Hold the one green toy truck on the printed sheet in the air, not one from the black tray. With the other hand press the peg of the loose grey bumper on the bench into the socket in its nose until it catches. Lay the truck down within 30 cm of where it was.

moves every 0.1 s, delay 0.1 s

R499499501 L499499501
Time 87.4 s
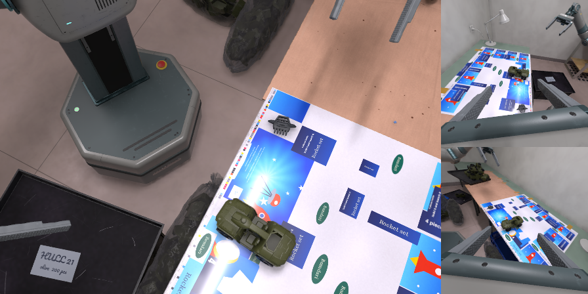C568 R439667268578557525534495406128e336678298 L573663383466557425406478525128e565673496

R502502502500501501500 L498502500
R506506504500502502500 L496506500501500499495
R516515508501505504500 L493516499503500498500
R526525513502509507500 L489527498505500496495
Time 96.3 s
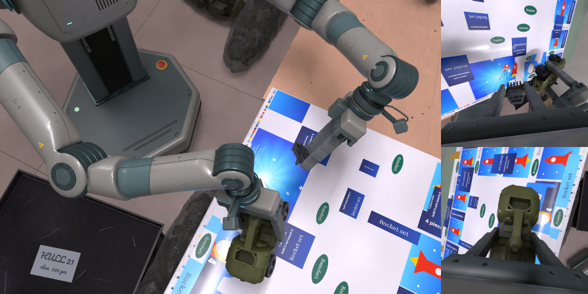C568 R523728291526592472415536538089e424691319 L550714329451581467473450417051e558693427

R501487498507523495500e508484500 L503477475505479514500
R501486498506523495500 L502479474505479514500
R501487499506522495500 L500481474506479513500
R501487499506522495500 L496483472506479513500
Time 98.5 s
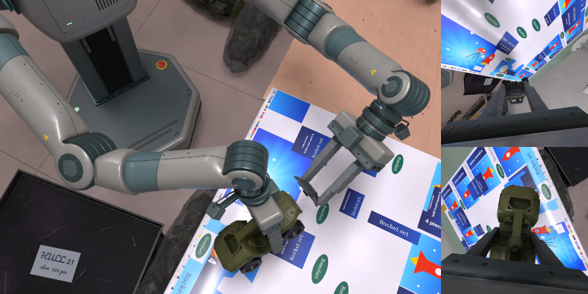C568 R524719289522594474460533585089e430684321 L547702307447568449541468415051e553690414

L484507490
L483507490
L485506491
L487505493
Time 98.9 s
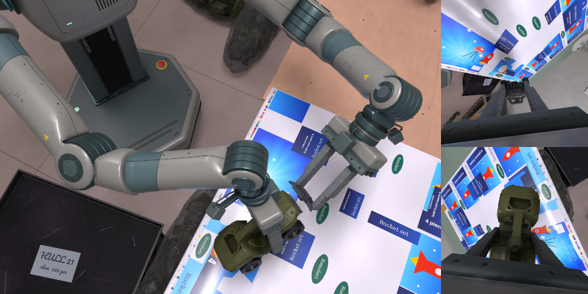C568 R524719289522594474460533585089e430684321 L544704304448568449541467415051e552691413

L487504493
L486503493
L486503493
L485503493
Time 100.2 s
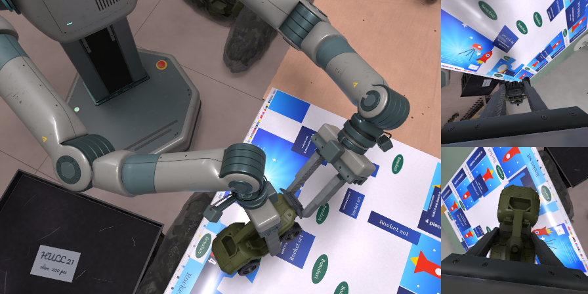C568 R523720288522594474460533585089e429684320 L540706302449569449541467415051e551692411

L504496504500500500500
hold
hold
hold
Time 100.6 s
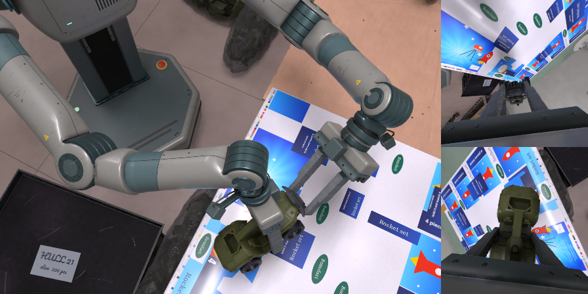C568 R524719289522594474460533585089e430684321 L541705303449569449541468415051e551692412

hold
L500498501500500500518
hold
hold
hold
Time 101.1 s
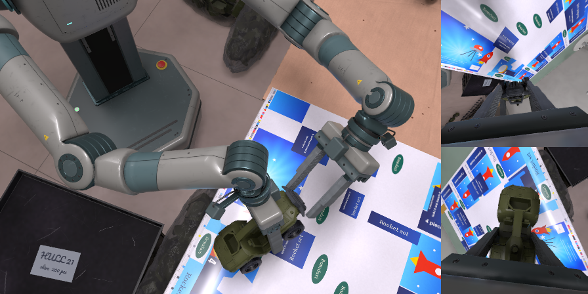C568 R524719289522594474460533585089e430684321 L541705303448569449541468415069e551692412

L501498502
L504495505
R498500501 L511491510
R497502501500498502500 L519485517e506493506
R495506502499495505500 L526479526
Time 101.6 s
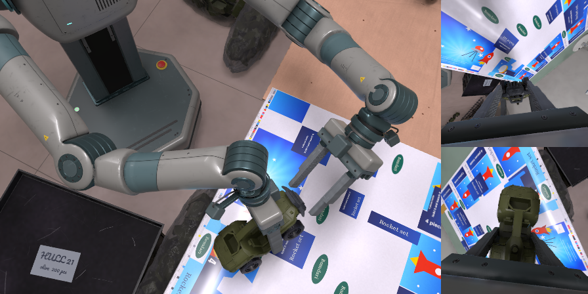C568 R524719289522594474460533585089e430684321 L544704304449569449541468415069e552691412

R493512502498491508500e502492499 L529473534
R491517503497487511500e501491499 L529471539
R489521502497485513500 L526471539
R488523502497483514500 L521475533
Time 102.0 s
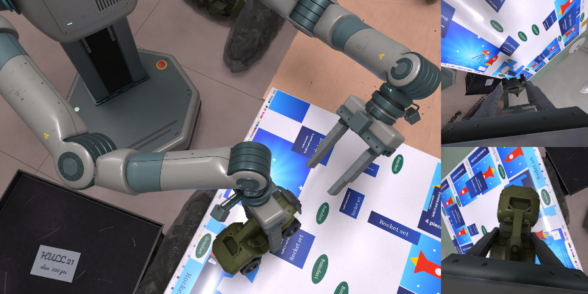C568 R523724290516595473448531580089e430683321 L553696315449569449541468415069e556688418

R488525502497483515500 L515481525
R488525502496482515500 L509488516
R488525502496482515500
R488524502496482515500
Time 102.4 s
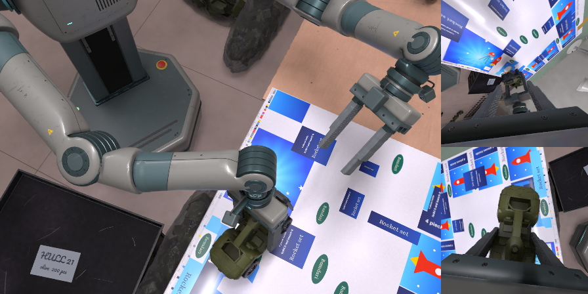C568 R519732290506596472430524567089e432682322 L558691322449569449541467415069e560685424

R488524503496482515500 L499498501
R487524502496482515500
R488524502496482515500
R488527502496483515500
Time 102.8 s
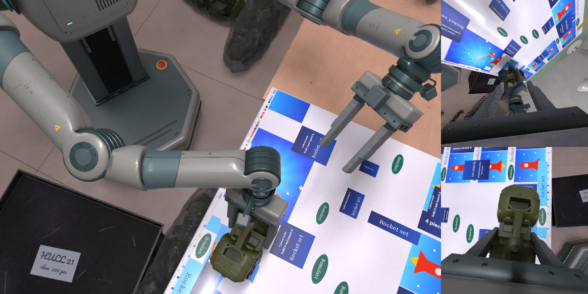C568 R516740291496595468415513551089e434683324 L559690323448569449541468415069e560684424

R490532502497484514500
R492536502497488511500
R494537501
R496532501
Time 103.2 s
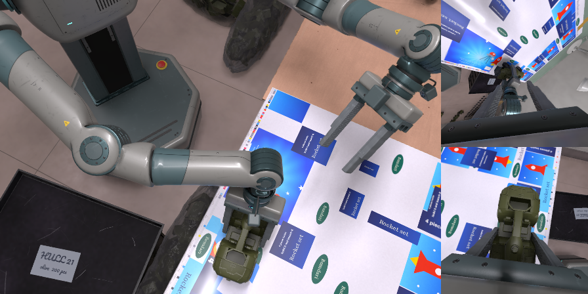C568 R513751291487592463407501536089e437686328 L559690323448569449541468415069e560684424

R497523501
R499514500500499500535
R499506500
hold
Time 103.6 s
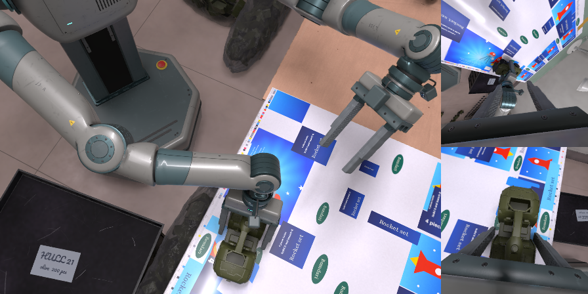C568 R513759291487592463406500534121e437689330 L559690323448569449541468415069e560684424

hold
hold
hold
hold
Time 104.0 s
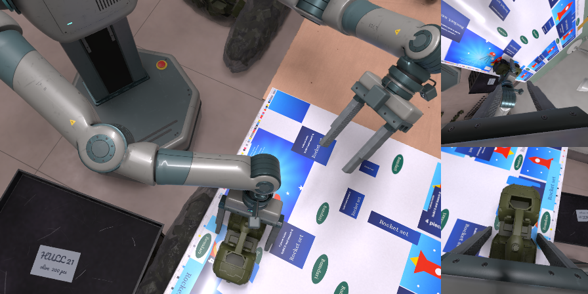C568 R513759291487592463406500534124e438690330 L559690323448569449541468415069e560684424

R499492503
R500483507
R503467513
R505453519e505474495
R507443523
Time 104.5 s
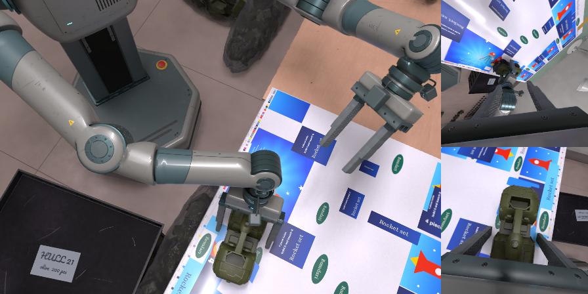C568 R513755293487592463406500534124e437688330 L559690322448569449541468415069e560684424

R506441524 L499498501
R505450521e508470500
R503463516e506473500
R501478509e505480501
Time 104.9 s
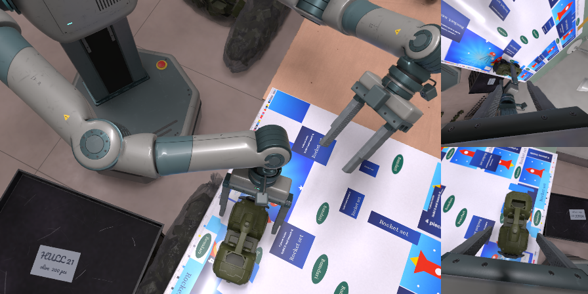C568 R516738300487592462406501534124e439679328 L559690323448569449541468415069e560684424

hold
hold
hold
hold
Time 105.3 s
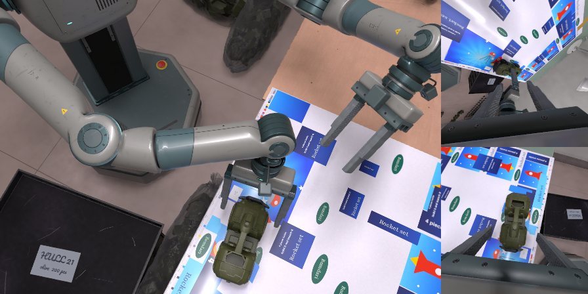C568 R516733302487592463406500534124e440674327 L559690323448569449541468415069e560684424

hold
hold
hold
hold
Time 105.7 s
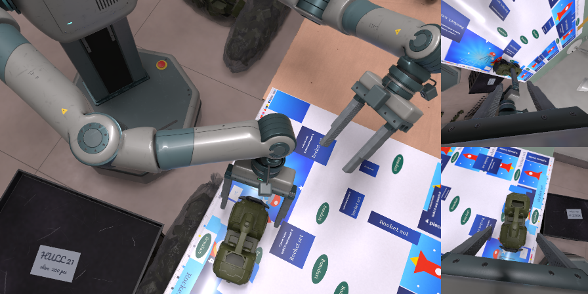C568 R516733302487592463406500534124e440674327 L559690323448569449541468415069e560684424

hold
hold
hold
hold
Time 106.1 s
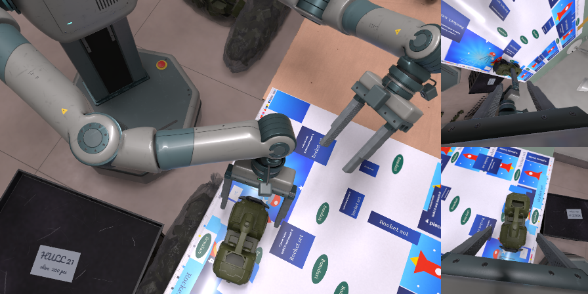C568 R516733302487592463406500534124e440674327 L559690323448569449541468415069e560684424

done
